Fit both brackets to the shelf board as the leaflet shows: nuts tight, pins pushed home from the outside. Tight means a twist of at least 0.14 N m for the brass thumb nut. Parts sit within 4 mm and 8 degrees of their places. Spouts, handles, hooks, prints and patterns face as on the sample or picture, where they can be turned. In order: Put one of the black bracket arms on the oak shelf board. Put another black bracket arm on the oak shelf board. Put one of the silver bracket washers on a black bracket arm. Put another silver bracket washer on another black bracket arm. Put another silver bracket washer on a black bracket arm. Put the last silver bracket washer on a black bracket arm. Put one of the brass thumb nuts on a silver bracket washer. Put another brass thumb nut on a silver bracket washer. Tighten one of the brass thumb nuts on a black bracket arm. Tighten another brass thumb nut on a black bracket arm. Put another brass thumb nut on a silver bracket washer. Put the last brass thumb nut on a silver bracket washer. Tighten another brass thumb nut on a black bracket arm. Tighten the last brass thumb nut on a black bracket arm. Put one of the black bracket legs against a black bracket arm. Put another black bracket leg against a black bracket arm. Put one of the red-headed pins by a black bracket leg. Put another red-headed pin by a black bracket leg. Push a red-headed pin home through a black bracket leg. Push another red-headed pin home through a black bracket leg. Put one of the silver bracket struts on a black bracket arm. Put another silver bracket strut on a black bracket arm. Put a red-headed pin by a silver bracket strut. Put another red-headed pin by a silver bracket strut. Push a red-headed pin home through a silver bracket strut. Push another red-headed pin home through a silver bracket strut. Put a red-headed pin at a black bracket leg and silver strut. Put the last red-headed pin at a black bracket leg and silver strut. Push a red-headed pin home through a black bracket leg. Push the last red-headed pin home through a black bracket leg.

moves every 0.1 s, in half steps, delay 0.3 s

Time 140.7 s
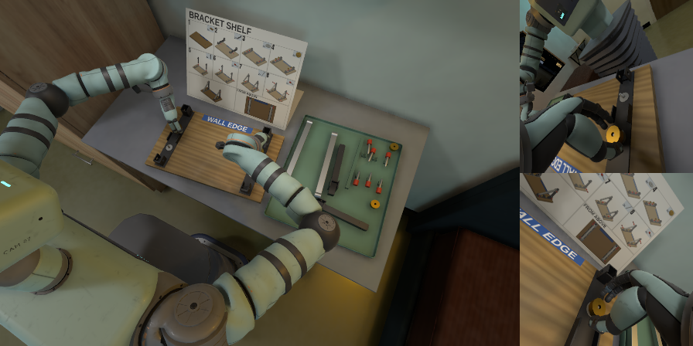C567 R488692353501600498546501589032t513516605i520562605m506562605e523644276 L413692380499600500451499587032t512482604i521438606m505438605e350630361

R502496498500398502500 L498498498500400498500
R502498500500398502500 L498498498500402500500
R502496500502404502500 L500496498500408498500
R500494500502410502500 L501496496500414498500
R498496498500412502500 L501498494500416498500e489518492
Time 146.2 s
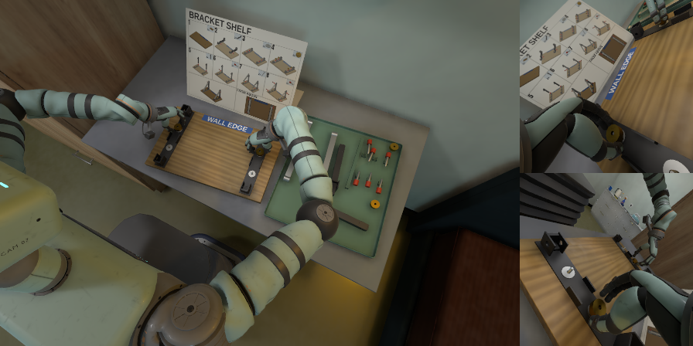C567 R488692353500600500400500508030t513518605i520560605m506560605e521638281 L413692380500600499433499426030t513482604i520440606m505440606e326625354

R501498496500498498500i500495500m499500500 L501498496t500501500i500501500m500506500
Rt500507498i500499499m499498499 Lt500496499i500503499m500502499
Rt501515496i499496498m499495497 Lt501488497i499507498m499505497
R501498496500504500500t502522493i499492497m500491496 L501498496500504500500t502480494i498510497m499508496
R501498496500514500500t501514496i499494498m500494498 L501498496500514500500t502483495
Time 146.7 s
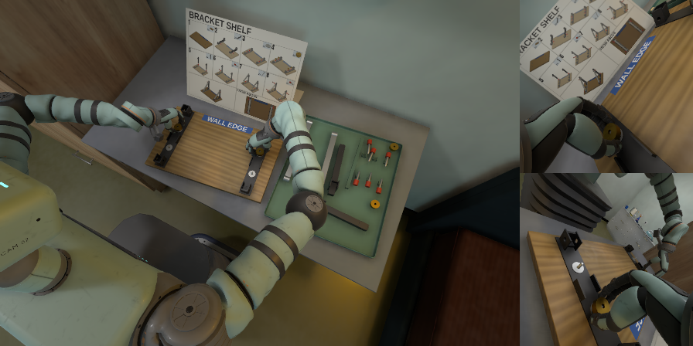C567 R487694353500600500400500492023t513520605i520555606m505556606e516638286 L413694380500600500445500416022t513479605i520444606m506446606e328630354

R498498498500530500500i499493498 L501498496500530502500t502483495
R498498498500564498500t502515496m500493498 L501500496498562502500
R501500496502590500500t503518495i499492498m500492497 L499500496498588502500i499510497
R501498496502592500500t503519494i499491498 L499500496500590500500t503482495i499511497m500509497e508448511
R501498496500586500500t503519494m500492497e535482459 L498500498500582498500t503482494m500510496
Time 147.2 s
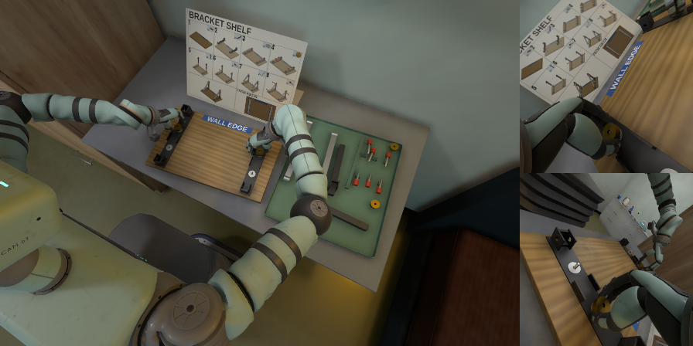C567 R488695353501600500401501511020t512523604i520555605m505555605e518639283 L413695380499600500431499427019t512477604i519445605m504446605e327629354

R501500496500588500500 L498498502500582500500t503481494e515516506
R499500496500594500500i498490497 L498500500500590500500
R499500496500600500500 L498500498498598500500
R498500498502604500500 L498498498498602500500
R498498498502608500500 L498498498498606500500
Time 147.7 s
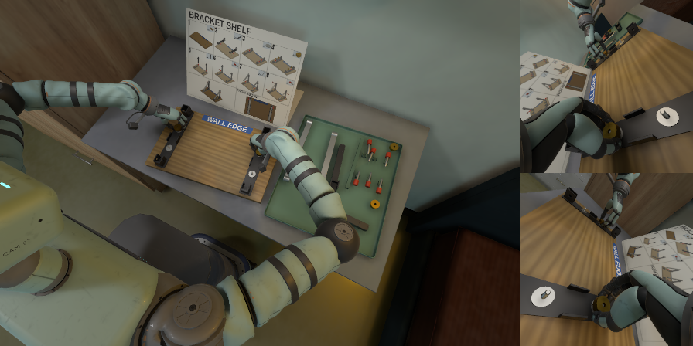C567 R488695353501600499443502582019t512524604i521556605m505555605e530636270 L413695380498600500400498500018t514476604i520444605m504447605e328621356

R498498498502608498500 L498498498500606500500
R500498500500608498500 L498498498500604500500
R500498500500608498500 L496498497500602500500
R498498498500608498500 L496498499502602502500
R498498498498608498500e429518564 L498498500502604502500
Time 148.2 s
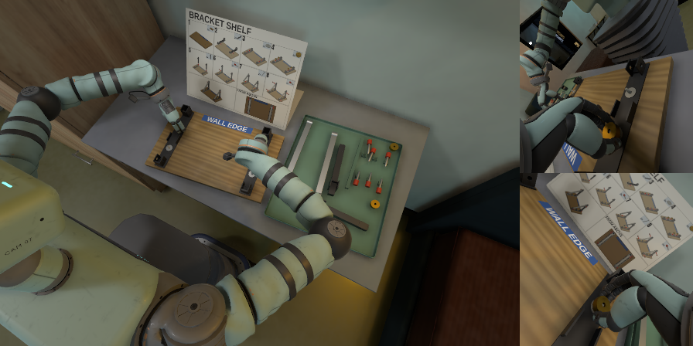C567 R488695353499600499537501593019t512524604i520556605m505555605e527640272 L414695380500600500444500583018t513476604i520444605m504447605e344631360

R498498500498590498500t502510497i499494498m500495498 L498498500502586502500t501490497i499507498m500505498
R498498500499552496500t500501500i500499500m500499500 L496498499502550502500t500499500i500501500m500501500
R500496500498520498500t500499500i500501500m500501500 L496496499502520500500t500501500i500499500m500499500
R498492498498502500500t500499500i500502500m500502500 L496494499502502500500t500502500i500499500m500499500
R498488498500490500500t500499500i500503500m500502500 L498488500502488500500t500502500i500498500m500498500
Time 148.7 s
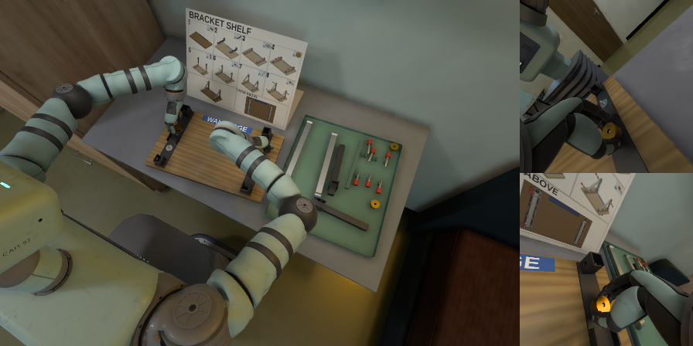C567 R488695353499600500596501528020t512523604i520556605m505555605e512646286 L414695380500600500527500596019t513477604i520444606m504446605e365632362

R500482498500478498500t500498500i500503500m500503500 L498482500500476500500t500502500i500498500m500498500
R500482498500458498500t500496500i500503500m500504500 L496482497500456500500t500504500i500495499m500495499
R499490496500428500500m500503500 L499488496500428500500i500496499m501495499e455492501
R499494496500406502500t501497500 L499494496500410500500i500498499
R500496498500400500500m500501500 L498498498500402500500m501499500
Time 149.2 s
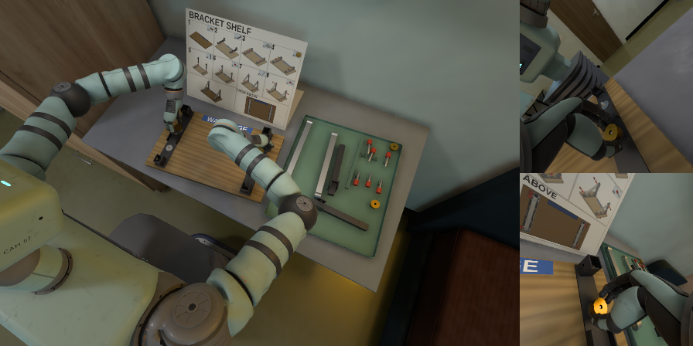C567 R488692353500600499593500536026t512520604i520560605m505559605e512645287 L413693380501600500520500598026t512480604i520441606m504442606e365631362

R500498498500398500500 L500498498500400500500
R500498498500398500500 L500496498500402500500
R500496498500398502500i500501500e538464463 L498496498500402498500e422486482
R501498496500398502500 L498498498500400498500
R502496498502398502500 L498498498500400498500
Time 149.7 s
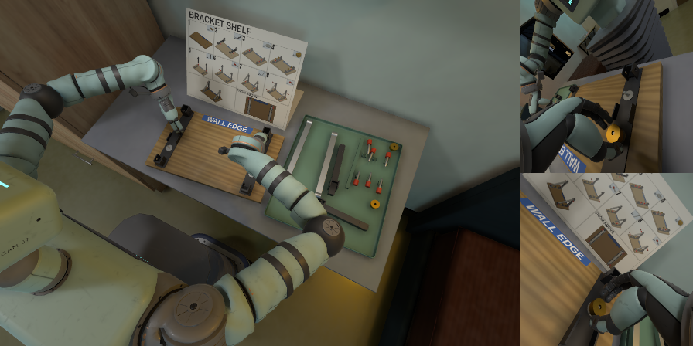C567 R488692353501600499532501595031t513517604i520561605m505561605e525643273 L413692380499600501439499579032t512483604i520438605m505438605e346630361

R502496500502398502500 L498498498500400498500
R502494500500402502500 L500496498500404498500
R500494500500410502500 L501496496500414498500
R500496500500412502500 L501496494500418498500e491508495
R500498498500406502500 L501498496500412498500
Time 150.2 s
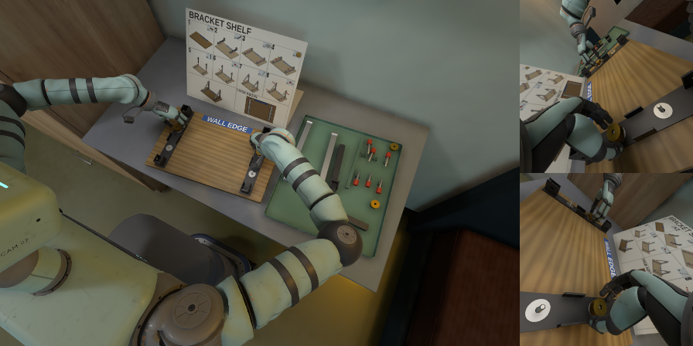C567 R488692353502600500441501581032t513517604i520562605m505561605e531634268 L413692380498600500400498498032t512483604i520438605m505438605e328623356

R498498498500406500500t500503500i500498500m500497500 L500498500502408498500t501498500i500501500m500502500
R496506497502426500500t500505500i500495500m500495500 L502504502502426498500t501495500i500503500m500504500
R498516498500450500500 L502514500502450498500m500504500
R498512498500476498500t500504500i500495500m500495500 L500512498502474500500t500496500i500503500m500504500
R498502498500492498500t500499500i500495500m500495500 Lt500501500i500503501m500504500
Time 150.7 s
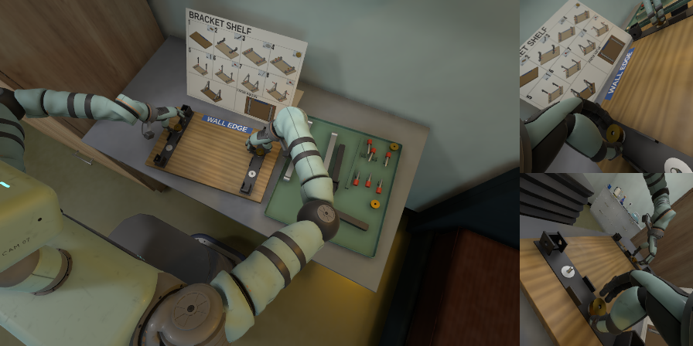C567 R488692353500600501400500509030t513518604i520561605m505560605e522638281 L413692380499600499432499427030t512482604i520439605m505439605e326625354

Ri500495500m500495500 Li500503501m500504500
Ri499495500m500501500 Li500504500m500504500
Rt501509498i499498499m500498498 Li500506500m500502500
Rt501517496i499495498m500494497 Lt500499500i500501500m501500500
R503498496500508500500t501513497i499497498m500495498 L501496496500506500500t500493499i499503499m500502499
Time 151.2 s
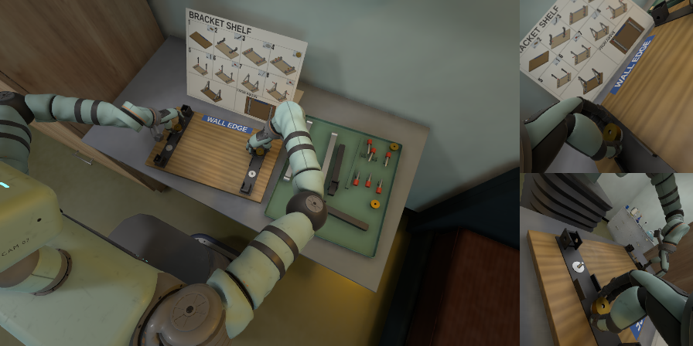C567 R487695353500600501400500492023t513519605i521554605m505554606e516639286 L413695380500600500445500416024t513481604i520443606m505445605e329629355

R501498496500518500500t501513497i499494498m499494498 L501498496500518500500t501488498i499505498m500504498
R501498496500544500500t502513497m499493498 L501498496500542500500t501485496i499507497m499506497
R500498498500578500500t502515496i499493498 L499500496498574502500i499507498
R501498496500592500500t502517495i499492498m500492497 L499500496498590500500i499508498m500507498
R501498496502588500500t502519494i498491497m500491496 L498498498500586498500t502486496i499510497m500509497
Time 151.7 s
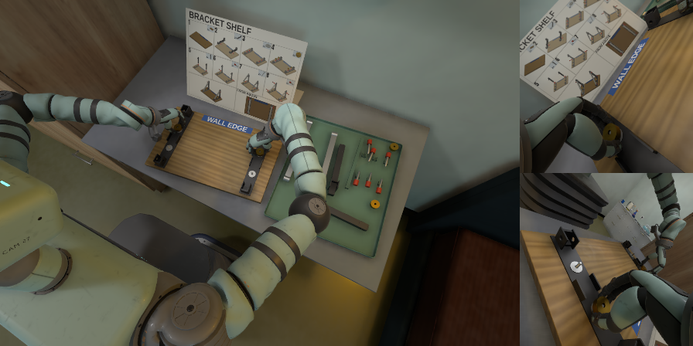C567 R488695353501600500400501503020t512522604i520555605m505554605e518639285 L413695380499600500437500423021t512479604i520445605m505446605e328629354

R501498496502582500500e532478462 L498498500500578500500t502484496i498512497m500510497
R501498496500588500500i498490497 L498498500500582502500t503483495m500511496e519522507
R499500496500596500500 L498498500500592500500
R499500496500600500500 L498498498498600498500t501483494i498513496m500509496
R498498498502606500500 L499498496498604500500
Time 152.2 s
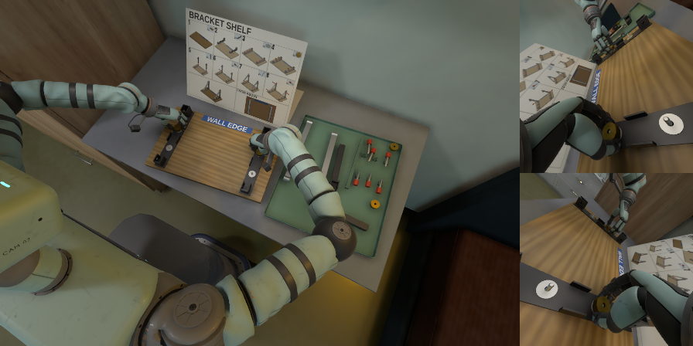C567 R488695353502600499433501575019t512523604i520555605m505554605e529637271 L413695380498600500401498489019t513477604i520444605m505447605e328620356

R498498498502610500500 L499498496500606500500
R500498498502608500500 L498496498500604500500
R500498500500608498500 L498496500500604500500
R500498500500608498500 L498498500502602502500
R500496498500608498500 L498496500502602502500
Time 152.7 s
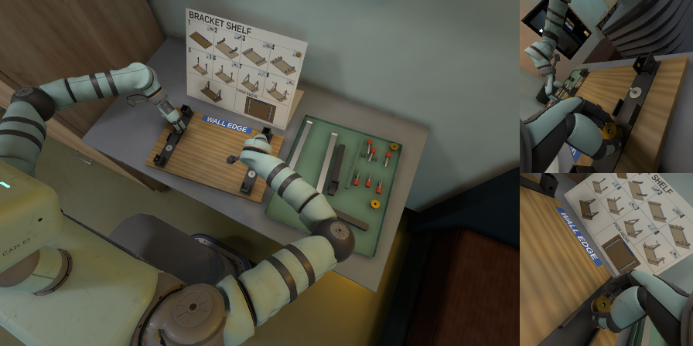C567 R488695353499600499524501597019t512523604i520555605m505554604e529638271 L414695380500600500433500574019t513477604i520444605m505447605e340631359

R500496498501606496500t501516495i499491497m500493497 L498496500502602502500t500485496i499512497m500509497e585492503
R500496500499578496500t500508498i500496499m500497499 L498496500502576502500t500493499i499505499m500504499
R500496500500540498500t500501500i500501500m500501500 L496498499502540502500t499500500i499500500m501499500
R498494498500514498500t500499500i500502500m500502500 L498494500t500501500i499498500m500499500
R500490498500500498500i499503500m500502500 L498490498502498500500t501501500i500498500m500498500
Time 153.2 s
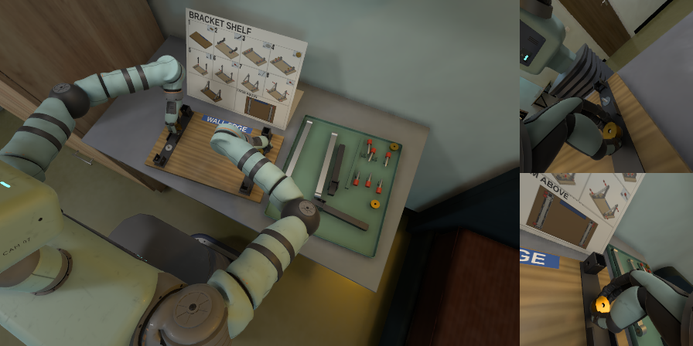C567 R488695353499600499594501534019t513522604i520554605m505553604e513647284 L414695380501600499521500598019t514477604i521444606m505447605e364632362

R500486498500486500500t500499500i500503500m500502500 L498486498502486500500t501502499i500498499m500498499
R499480496500474500500t500498499i500504500m500504500 L496482497502474500500t500504499i500497499m500496499
R499484496500450500500t500497499i500504500m500505500 L499484496500450500500t500504500i500496500m500494499
R498492498500420502500t500497500e547492455 L499492496500422500500i500497500
R500496498500402500500t500499501m500503501e559484444 L501496496500406500500t500501501m501497501
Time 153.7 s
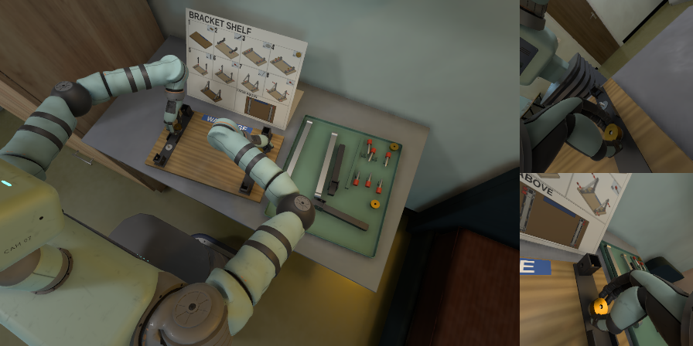C567 R488693353500600499595500530025t512519604i520558605m505556605e511646287 L413693380500600500525500597025t513480604i520441605m505443605e366630362

R501498496502398500500 L500496498500402500500
R499498496500398502500 L498498498500402498500
R500496498500398502500 L498498498500400498500e418490483
R500496498502398502500 L498498498500400498500
R500496498502398502500 L500496498500402498500
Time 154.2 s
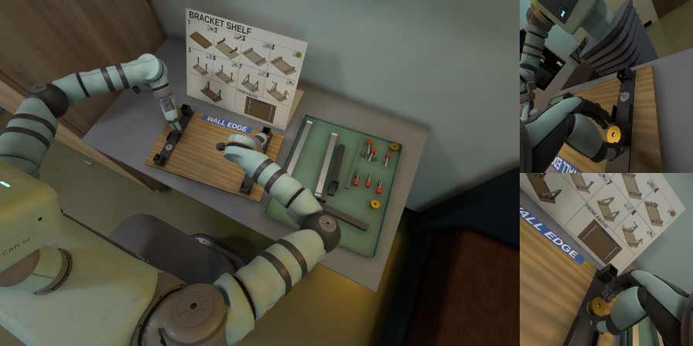C567 R488692353501600499545501590032t512517605i520561605m505561605e523643275 L413692380499600501450499587033t513483604i520438605m506438605e350630361

R502496498500398502500 L500496498500402498500
R502496500500400502500 L498498500500402498500
R502496502502406502500 L500498498500408498500
R500496500502410502500 L501496494500414498500
R500496498500410502500 L501496494500416498500e489518492
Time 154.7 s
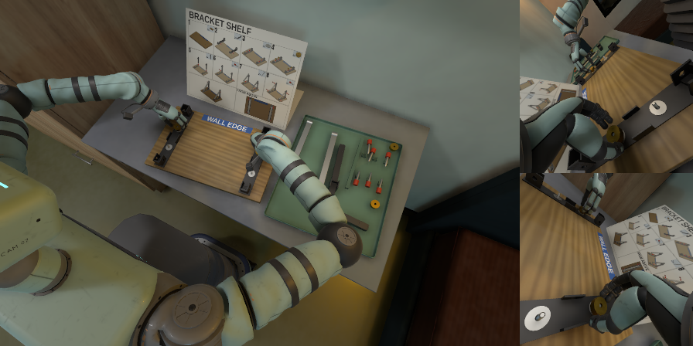C567 R488692352502600499452502588031t512517605i520561605m505561605e531635268 L413692380498600500401498511032t513483604i520438605m506438606e330624356

R498496498500406500500 L501496496500410500500
R496500497500410500500t500506500i500497501m500495500 L500500502502412498500t500495500i500504500m500505500
R498510498500432500500 L500510502502432498500m500506500
R498516498500458500500t500506500i500496500m500495500 L500516500502458498500t500495500i500504500m500506500
R498510498500482498500t500505500i500494500m500497500 L500508498502480500500t500496500i500504500m500506500
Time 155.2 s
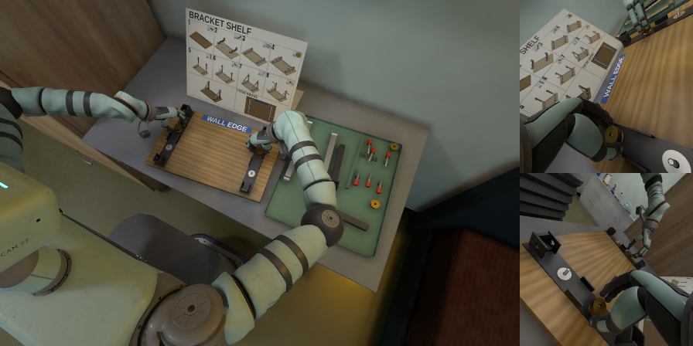C567 R488692353500600500402500520031t512517605i520561605m505561605e524638278 L413692380499600499425498434032t513483604i520438605m506438606e326623354

R500500498500496498500t500500499i500494500m500500499 Lt500501500i500504500m500501499
R501498496i500494500 L501498496i500504500
Rt500508498i500497499m500496499 Lt500499500i500501500m500502499
R500498498500504500500t501516496i499494498m500492498 L500498498500504500500t500491498i499503499m499506498
R500498498500514500500t502520494i499493497m500491497 L500498498500516500500t501484496i499506498m499510497
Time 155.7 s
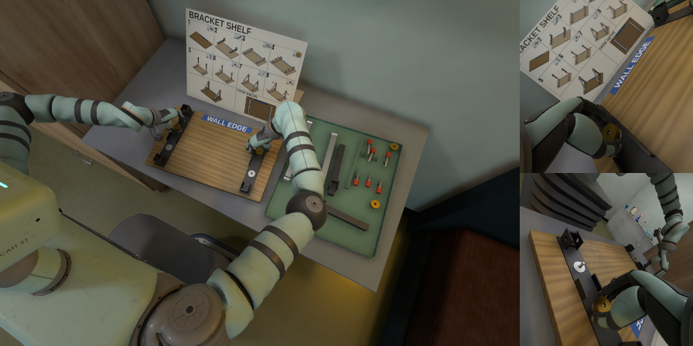C567 R488695353500600501400500493022t513522605i520556606m505557605e516639286 L413695380500600500445500416023t513479605i520444605m506443606e328630354

R501498496500536500500i499492497 L501498496500536500500t501483495i499507498
R500498498500570498500m499491497 L499500496498568502500t501486496i499506498
R500498498500592500500t502519494i498491497m499490496 L499500496498590502500e499450508
R501498496502592502500t502520493e547486445 L499498496500588500500t501485496m500510497
R502498498502584500500i498490497 L500498500500578498500t501484495i499508498m500511496
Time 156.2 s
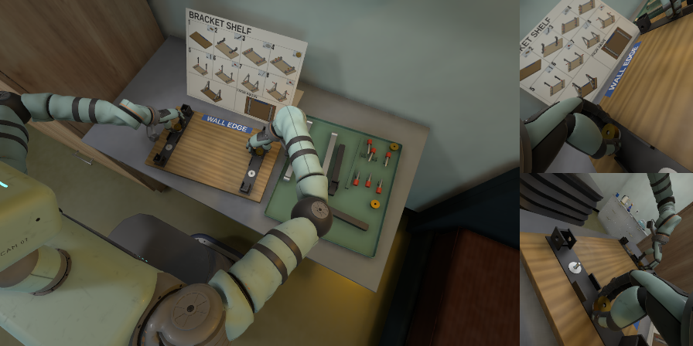C567 R488695353501600500401501513019t513524604i520555605m506556605e519639283 L413695380499600500429499429019t513477604i520445605m505445605e327628354

R502498498500586500500 L500498502500580500500t501481494m500512496e516522504
R501498496500594500500e515486480 L500498500500592500500i499508498
R500498498500600500500 L500498498498600500500
R500498498500604500500t501518494m500489496 L500498498500604500500
R502498498502608500500 L501498496500604500500
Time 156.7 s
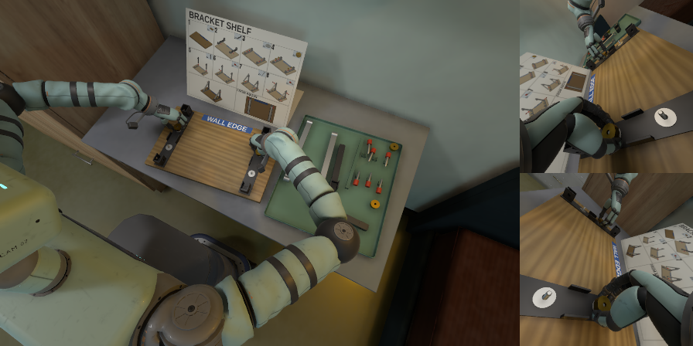C567 R488695353501600499445501583018t514525604i520556605m505557605e530635270 L413695380499600500400499502019t514477604i520445605m505445605e328621356

R504498499502608498500 L501498496500604500500
R504498499500608498500 L501498496500606500500
R504498499500608498500 L501498496502606502500t497481494m500510496
R503498496500608498500e438526561 L501498496502606502500
R503498496500608498500 L500496498502606502500t495481493
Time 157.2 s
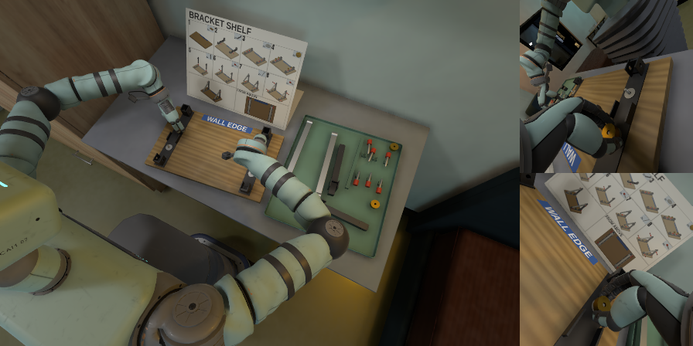C567 R487695353500600499539501592019t513524604i520555605m506556605e527641272 L413695380501600500444501583019t516477604i519445605m505446605e344631360

R503496496500584498500 L498498498502582502500
R503496496500540498500t506521493i498493497 L494498499504540503500t492481493i500511497m500507497
L492498499504514503500
R503496494500502498500t510521493i499495498
Lt490482493
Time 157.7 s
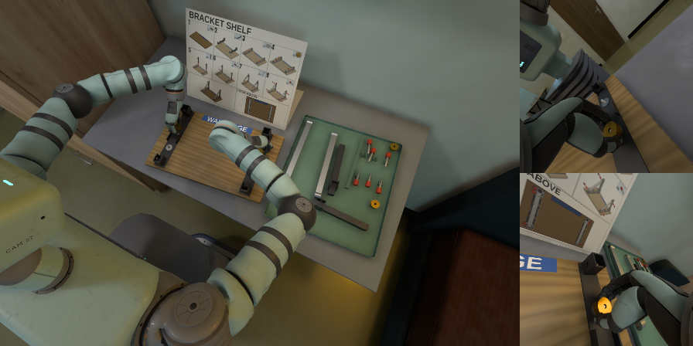C567 R487695353499600499596501530018t508523604i520552605m506556605e511647286 L414695380502600499524501597017t518476604i519443605m505449605e365632362

hold
Rt505511497i499497499m499494498 Lt495491498i499506499m501503499
Rt499500500i499500500m500499500 Lt501500500i499500500m501500500
Rt500499500i500501500m500501500 Lt500501500i500499500m500499500
Rt501499500i500502500m500502500 Lt500501500i500498500m500498500
Rt501500500i500503500m500503500 Lt499502500i500498500m500497500
Rt501499500i500503500m500504500 Lt499503500i500498500m500496500
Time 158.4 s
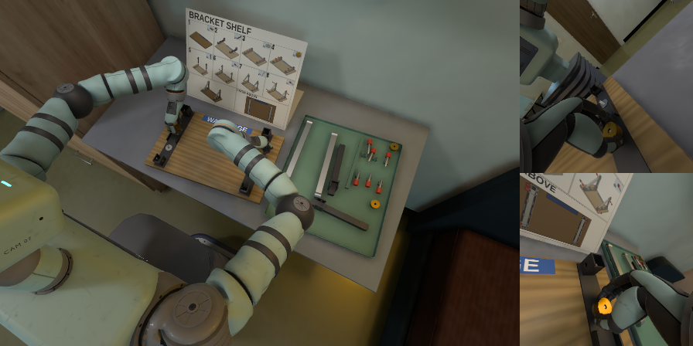C567 R487695353500600499596500528020t507522604i520552604m506556605e510647287 L414695380501600499527501596018t518477604i521443606m504448605e366632362

Rt503497500i500506501m500504500 Lt497505500i500496499m500490500
Rt505497500 Lt496504500i499497499m501488500
Rt506498500i500504501m499501500 Lt496503500i499498500m501488500
Rt504499500i500502500 Li499500500m502489501
Rt501500500 Lt498501500m502492501
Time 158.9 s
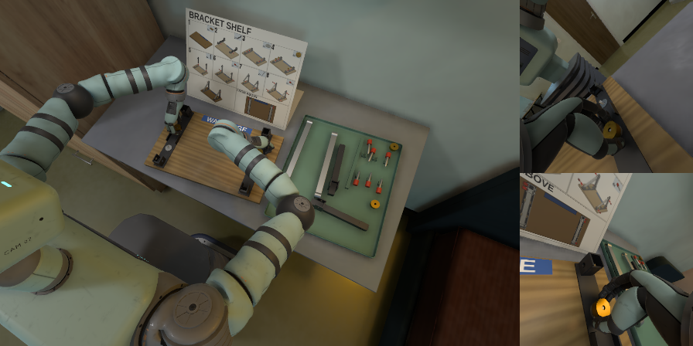C567 R488695353500600499596500528028t508518604i520557604m506560605e510647287 L414695380501600499527500596025t517480604i521439606m503446605e366632362

Rt500501500i500501500 Li500501500m501499501
Lm500504500
Lm500505500
hold
Lm500502500
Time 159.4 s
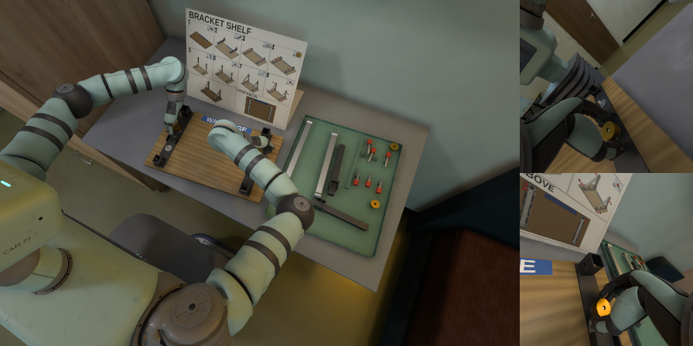C567 R488695353500600499596500528032t513516604i520561605m505562605e510647287 L413695380501600500528500596035t513483604i520438605m506433605e366632362

R499490496500494500500 L499490496500494500500
R497480495500484500500 L495480493500484500500
R497478495500460500500 L495478491500458500500e471484504
R497486495500424500500 L497486493500422500500
R499494496500400500500e559486442 L498494498500400500500
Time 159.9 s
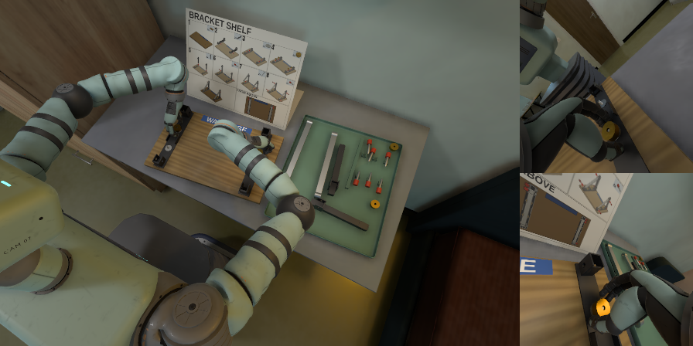C567 R488695353500600499596500530032t513517604i520561605m505562605e511647287 L413695380500600500526500597033t513483604i520438605m506438605e365632362

R501498496500392502500 L498498498500392500500
R500498498500392502500 L498498498500392500500
R500498498502392502500 L500498498500392498500
R500502498502406502500 L500504500500406498500e432488481
R502512498502436502500 L498512500500434498500
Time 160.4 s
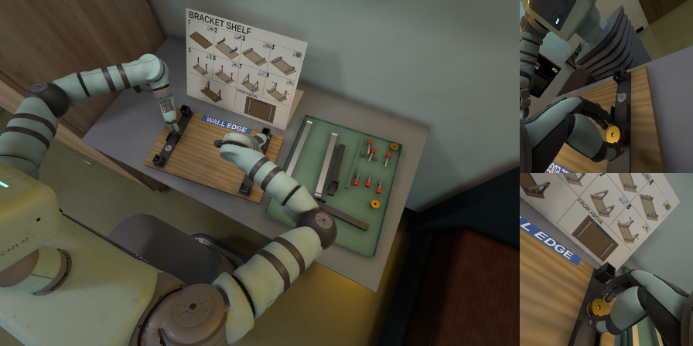C567 R487692352501600498561501579032t513517604i520561605m505562605e523643275 L413692379500600501465499594033t513483604i520438605m506438605e348630361

R502514498502464502500 L498514498500464498500
L500508498498486498500
R502502498500496500500
Rt498499500
Rt498504500i500495500m500496500 L500496498502500500500t500496500i500505500m500505500
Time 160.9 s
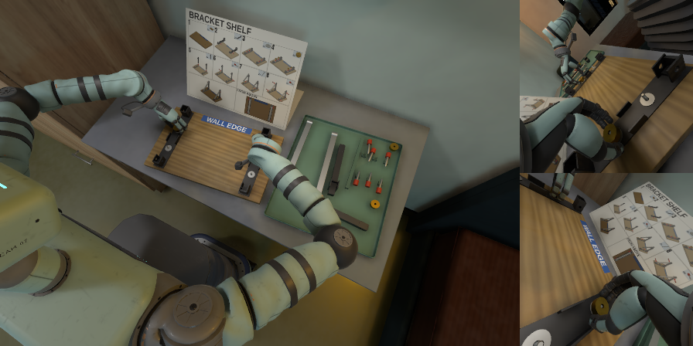C567 R487694352501600500484500599031t514518604i520561605m505562605e530639267 L413694379499600500408499539033t513483604i520438605m506438605e332628357

hold
Rt499504500i500495500m500496500 Lt500496500i500505500m500505500
Rt500504500i499495500m500496500 Lt500496500i500505500m500505500
Rt500499500i499495500m500496500 Lt500496500i500505500m500505500
Ri499500500m500496500 Lt500498500i500501500m500499500
